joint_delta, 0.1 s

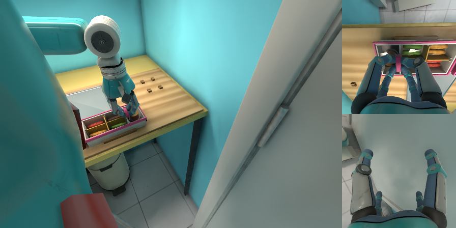R joints -28 7 9 64 110 -28 -46, 189 -365 689, 73 16 -66, 38 -91 20, 126, tips 0 -73 123, 72 0 123, 0 72 123, -72 0 123. L joints -17 55 -10 122 46 -85 61, 236 427 920, 1 0 -100, -82 -57 -1, 14, tips 0 12 123, 16 0 122, 0 -15 123, -13 0 122. Torso joints 637. Base. Head 52 43. Camera 127 65 1236, 45 57 -68, 78 -62 0

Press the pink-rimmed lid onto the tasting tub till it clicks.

R500500500500500499499500m500500500 L499500499500500499500491t500499499i498500499m500502499r502500499 B500500500 E500499
